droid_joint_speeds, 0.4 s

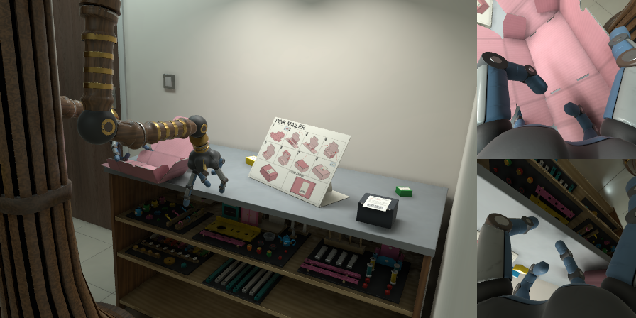R joints -8 -17 17 103 9 -65 -90, 505 -318 855, 38 2 -92, 13 99 7, 50, tips 0 -60 179, 140 0 160, 0 10 179, -35 0 132. L joints 0 10 14 69 42 -96 -9, 570 135 875, -6 -73 -68, -99 -5 15, 195, tips 0 124 171, 34 0 132, 1 -125 170, -34 0 132. Torso joints 642. Base. Camera -820 -1173 1447, 84 46 -29, 49 -87 4

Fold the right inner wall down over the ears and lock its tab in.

[0.00, 0.00, 0.00, 0.00, 0.00, 0.00, 0.00, 0.74, 0.000, 0.000, 0.000, 0.000, 0.000, 0.000, 0.000, 0.000, 0.000, 0.000, 0.000, 0.000, 0.00, 0.00, 0.00, 0.01, 0.00, 0.00, 0.00, 0.06, 0.000, -0.037, 0.010, 0.000, 0.000, 0.000, -0.008, 0.017, 0.005, 0.000, 0.000, 0.000, 0.000, 0.000, 0.000, 0.000]
